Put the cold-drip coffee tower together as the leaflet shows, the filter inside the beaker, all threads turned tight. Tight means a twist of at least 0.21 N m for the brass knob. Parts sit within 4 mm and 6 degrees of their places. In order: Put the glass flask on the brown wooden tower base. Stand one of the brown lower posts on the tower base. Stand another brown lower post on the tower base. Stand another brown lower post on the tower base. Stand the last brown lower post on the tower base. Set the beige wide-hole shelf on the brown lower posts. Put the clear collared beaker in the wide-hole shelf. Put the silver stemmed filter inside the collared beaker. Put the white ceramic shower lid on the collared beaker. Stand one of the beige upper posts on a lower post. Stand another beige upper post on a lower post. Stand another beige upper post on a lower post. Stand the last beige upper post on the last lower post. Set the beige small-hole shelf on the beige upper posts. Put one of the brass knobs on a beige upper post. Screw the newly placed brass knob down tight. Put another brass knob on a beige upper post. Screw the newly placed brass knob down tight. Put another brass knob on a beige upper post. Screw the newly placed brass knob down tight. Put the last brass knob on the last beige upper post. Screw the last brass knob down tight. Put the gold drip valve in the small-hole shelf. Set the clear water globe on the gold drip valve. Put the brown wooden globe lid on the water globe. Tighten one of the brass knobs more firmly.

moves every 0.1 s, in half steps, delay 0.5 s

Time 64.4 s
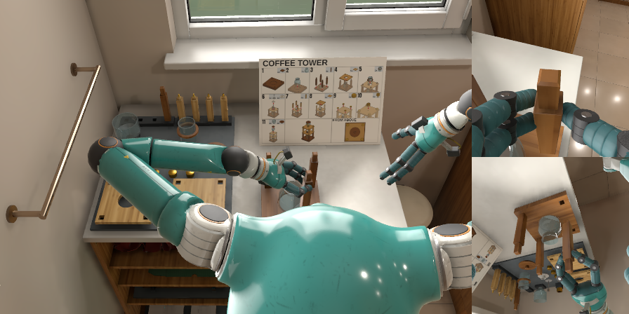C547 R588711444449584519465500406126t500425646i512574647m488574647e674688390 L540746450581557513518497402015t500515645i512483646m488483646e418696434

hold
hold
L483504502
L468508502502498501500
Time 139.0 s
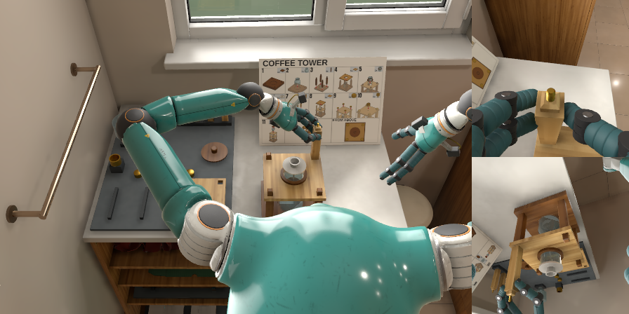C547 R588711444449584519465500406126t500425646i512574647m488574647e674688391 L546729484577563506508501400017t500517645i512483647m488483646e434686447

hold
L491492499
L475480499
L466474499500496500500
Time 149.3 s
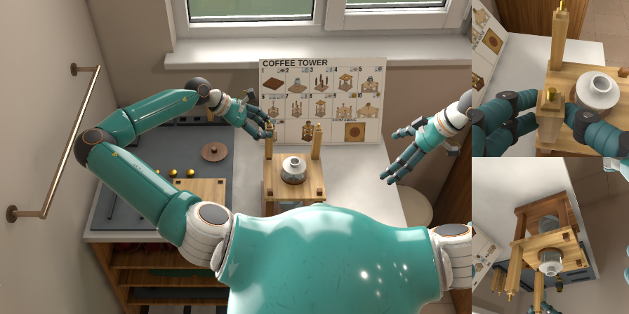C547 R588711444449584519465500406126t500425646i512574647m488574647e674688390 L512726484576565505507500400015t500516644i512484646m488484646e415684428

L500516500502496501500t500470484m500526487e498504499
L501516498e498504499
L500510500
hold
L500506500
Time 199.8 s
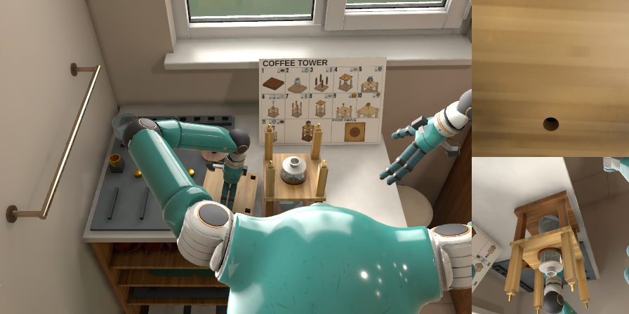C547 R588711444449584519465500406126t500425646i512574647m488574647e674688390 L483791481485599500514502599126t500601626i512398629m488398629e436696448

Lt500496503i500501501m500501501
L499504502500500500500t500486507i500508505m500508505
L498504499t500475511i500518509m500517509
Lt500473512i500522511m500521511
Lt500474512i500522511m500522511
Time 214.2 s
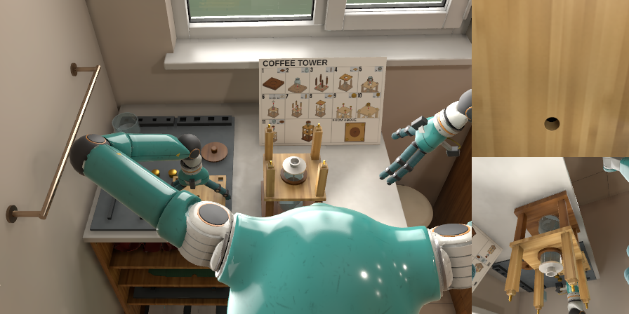C547 R588711444449584519465500406126t500425646i512574647m488574647e674688390 L459784469501600500600499499126t500593633i512408635m488408635e413686426

L516452500497502498500
L518450501
L521448501499500497500
L522446502499500497500e508480502
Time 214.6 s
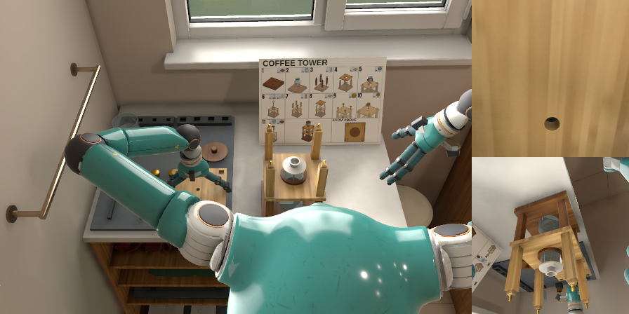C547 R588711444449584519465500406126t500425646i512574647m488574647e674688390 L460775469503600500600497499126t500593633i512408635m488408635e412683423

L524444503e508476502
L525442501498502499500
L526440499
L528440500
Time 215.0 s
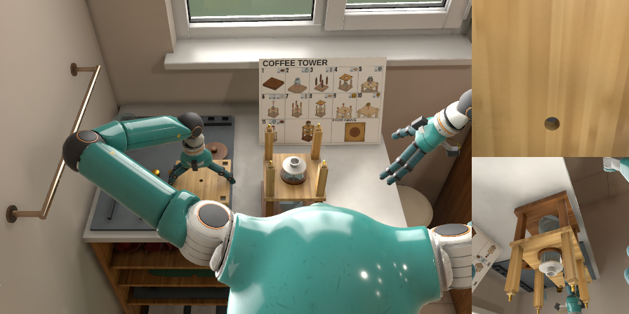C547 R588711444449584519465500406126t500425646i512574647m488574647e674688390 L464765470504600498600496498126t500593633i512408635m488408635e412679422

L528438500499500497500
L528436500
L528436500
L531438499
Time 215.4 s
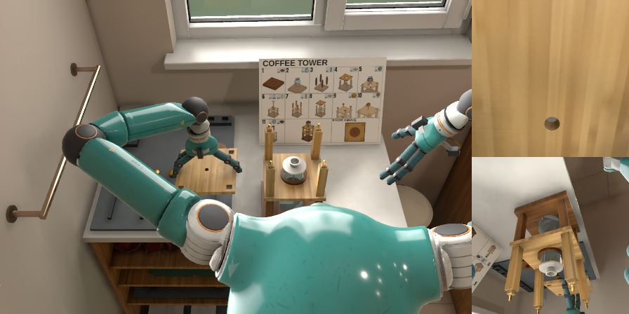C547 R588711444449584519465500406126t500425646i512574647m488574647e674688390 L469752470505600498600495497126t500593633i512408635m488408635e413675422

L533440499
L536442498e521476515
L538444499e525474517
L543448498e528474519
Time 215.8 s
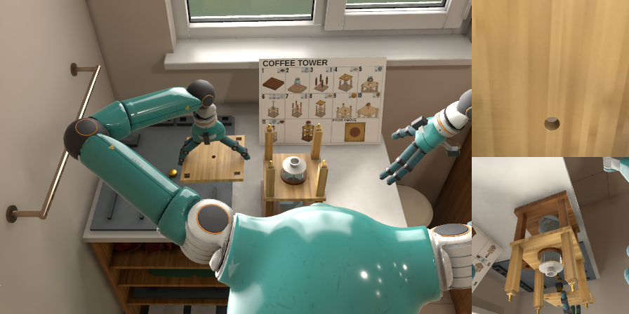C547 R588711444449584519465500406126t500425646i512574647m488574647e674688390 L475739470506600498600494497126t500593633i512408635m488408635e415671423

L549452496e531478523
L553458496
L559466495502500501500
L561474494
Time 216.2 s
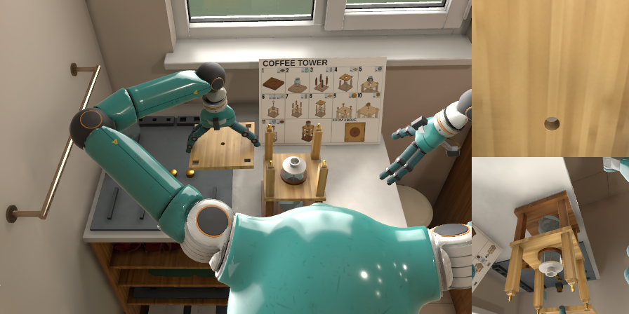C547 R588711444449584519465500406126t500425646i512574647m488574647e674688390 L483726470506600498600493497126t500593633i512408635m488408635e418667426

L564484494501500503500
L567492493501498503500
L569496494
L569502494502500501500e555486528
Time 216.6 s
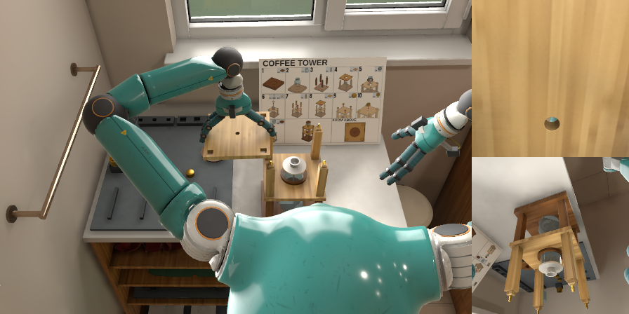C547 R588711444449584519465500406126t500425646i512574647m488574647e674688391 L494716469506600498600494497126t500593633i512408635m488408635e425662431

L569508494503500502500e559486526
L567510493503498502500
L564510494502498501500
L557512494501498503500
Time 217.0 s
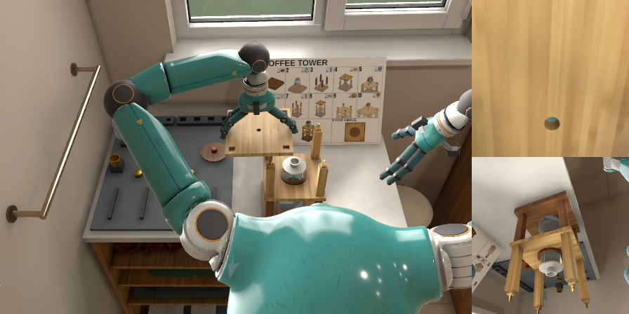C547 R588711444449584519465500406126t500425646i512574647m488574647e674688390 L508713468504600499600496498126t500593633i512408635m488408635e436659439

L547508495
L528504496502500501500
hold
L500498500
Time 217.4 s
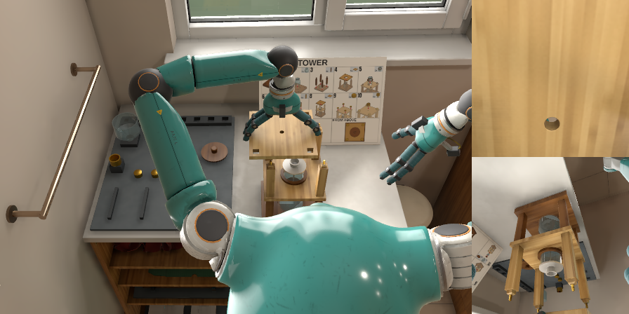C547 R588711444449584519465500406126t500425646i512574647m488574647e674688390 L523715467503600501600497499126t500593633i512408635m488408635e448656445

hold
L500500500
L497510501
L495522501
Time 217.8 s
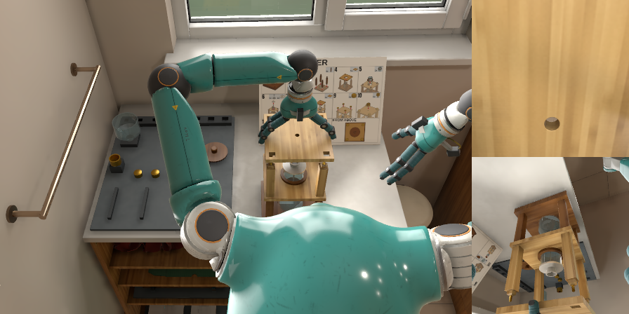C547 R589711444449584519465500406126t500425646i512574647m488574647e674688390 L531717467501600501600499499126t500593633i512408635m488408635e458656448

L497526501
L500522500
L500520500
L500520500
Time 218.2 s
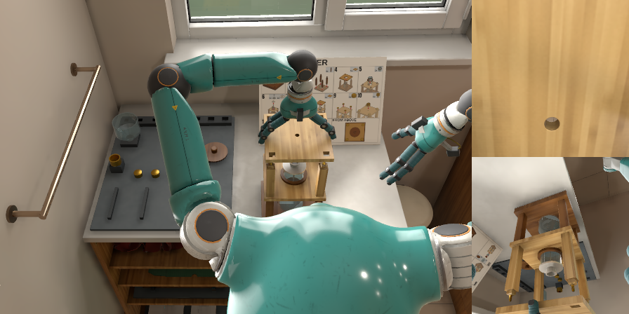C547 R588711444449584519465500406126t500425646i512574647m488574647e674688390 L531717467501600502600499499126t500593633i512408635m488408635e458656448

hold
hold
hold
L500504500
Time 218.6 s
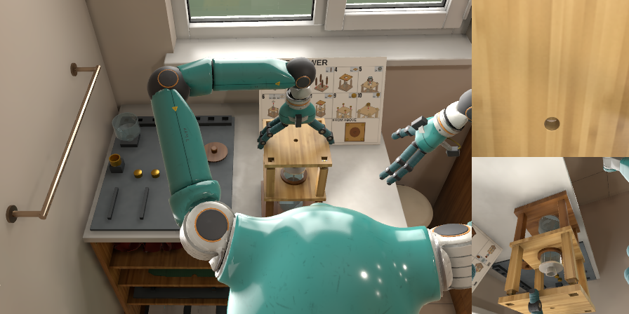C547 R588711444449584519465500406126t500425646i512574647m488574647e674688390 L531722467501600501600499499126t500593633i512408635m488408635e457659449

L500510500
hold
hold
hold
Lt500487507i500510506m500510506
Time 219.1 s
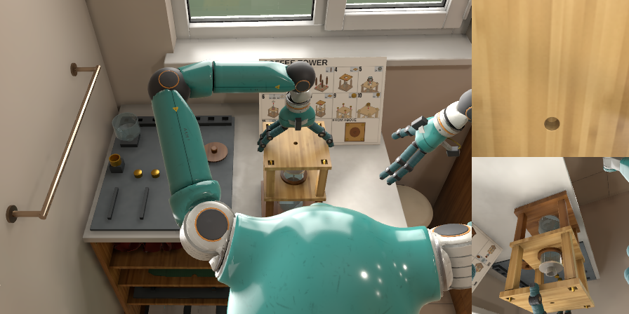C547 R588711444449584519465500406126t500425646i512574647m488574647e674688390 L530725467501600501600499499126t500593633i512408635m488408635e457660450

L500500500t500499500i500500501m500500501
Lt500501499i500498499m500498499
L500496500t500503498i500497499m500498499
L498478499t500504497i500497498m500497498
L500460500t500505495i500493495m500491494e498476487
L500454500m500492495
L500458500t500503497m500495497
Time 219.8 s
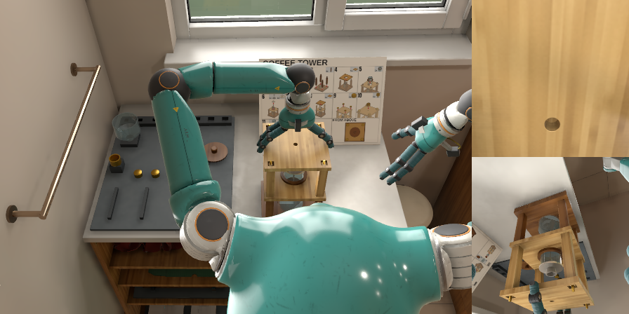C547 R588711444449584519465500406126t500425646i512574647m488574647e674688390 L530726467501600501600499499126t500595632i512406634m488406634e457661450

L500476500500502500500t500502499
hold
hold
hold
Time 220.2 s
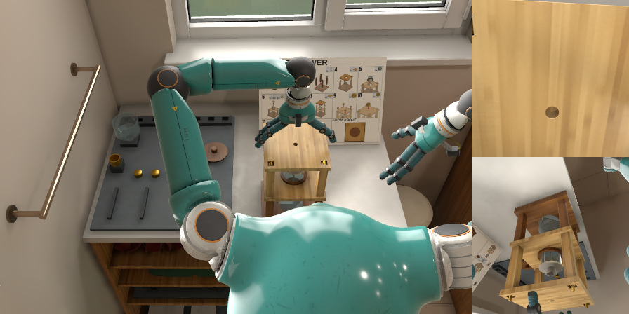C547 R588711444449584519465500406126t500425646i512574647m488574647e674688390 L530720467501600502600499499126t500599628i512401631m488400630e457658449

Lt500499501i500501501m500502501
Lt500493507i500507506m500508507
Lt500484514i500517513m500518513
Lt500477517i500524515m500524515
Lt500479513i500521512m500522512
Li500514507
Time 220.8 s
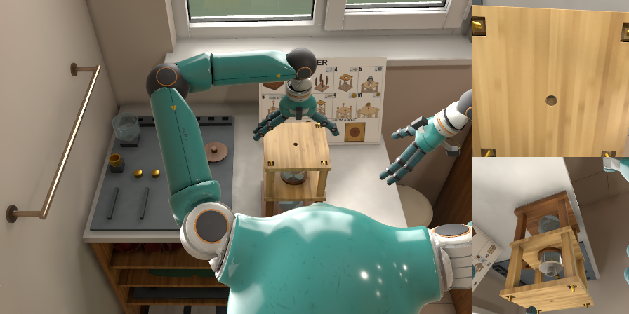C547 R588711444449584519465500406126t500425646i512574647m488574647e674688390 L530716467501600502600499498126t500602626i512398629m488397629e457656448

Lt500494503
hold
hold
L483494518500494500500t500492500i500509500m500509500
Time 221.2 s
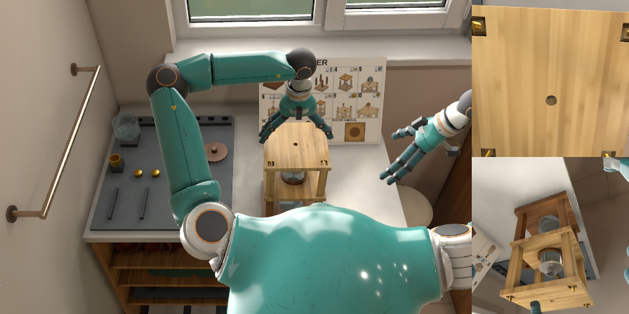C547 R588711444449584519465500406126t500425646i512574647m488574647e674688390 L530716467501600502600499499126t500584641i512416642m488417642e457656448

L463490536501486498500t500488500i500512500m500513500
L440488551499480497500t500489500i500511500m500512500
L426492563499478497500t500491500i500511500m500511500
L418502568499476497500t500493500i500511500m500512500
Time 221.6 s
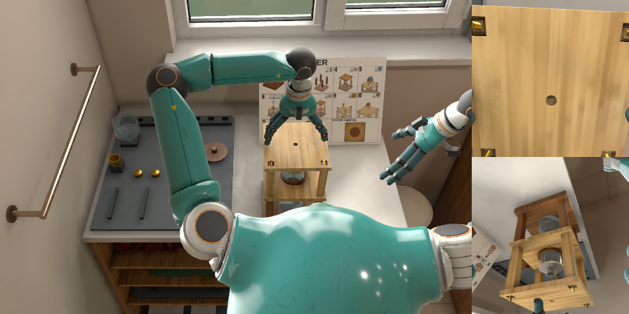C547 R588711444449584519465500406126t500425646i512574647m488574647e674688390 L530716467501600502600499499126t500575645i512426647m488426646e457656448

L415512566499476497500t500494500i500511500m500512500
L413526560499476497500t500494500i500511500m500512500
L415540554501476498500t500493500i500511500m500512500e457520486
L418554545500478500500t500493500i500511500m500512500e461522487
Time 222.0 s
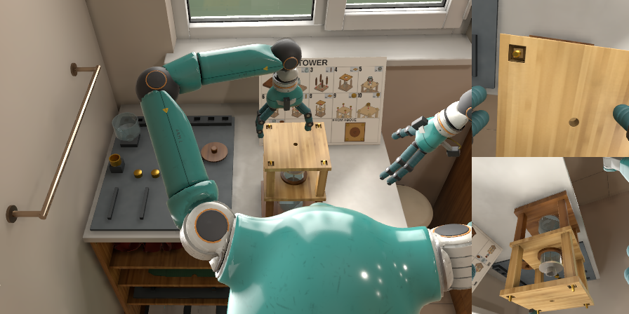C547 R588711444449584519465500406126t500425646i512574647m488574647e674688390 L521714475503600502599497510107t500563646i512438647m488439647e452657446

L420564537500478500500t500492500i500511500m500512500e463528488
L423570529500478500500t500491500i500512500m500512500
L424578523499480502500t500491500i500511500m500505500
L426578519499482502500t500491500i500505500m500505500
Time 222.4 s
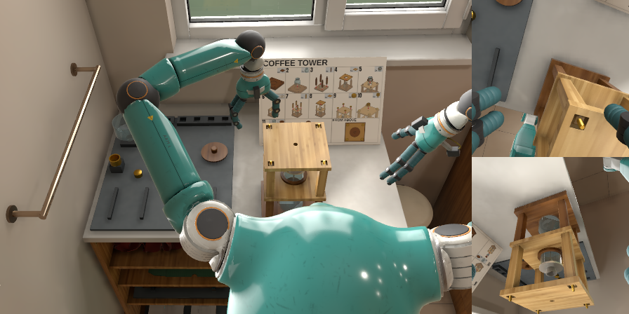C547 R588711444449584519465500406126t500425646i512574647m488574647e674688390 L502718489505600502596495528086t500555646i512451647m488453647e441661443

L424578518500482500500t500490500i500505500m500503500
L425578516500484500500t500488500m500503500
L424578515499484502500t500494499i500508499m500507499
L424576515499484502500i500501500m500501500
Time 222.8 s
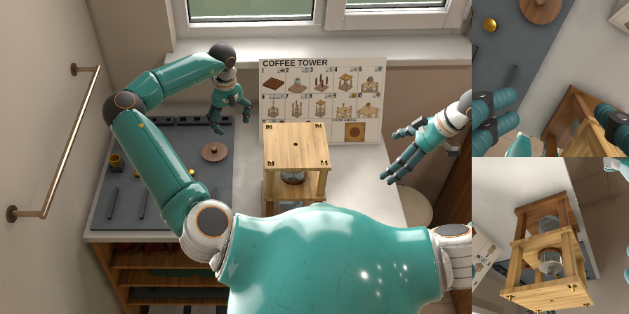C547 R588711444449584519465500406126t500425646i512574647m488574647e674688390 L484732496504600502590496543063t500546646i512465647m488467647e432667440

L425578514499482502500t500498500
L433576512499482502500t500498500e493526500
L443572510500484504500
L464562506500486504500
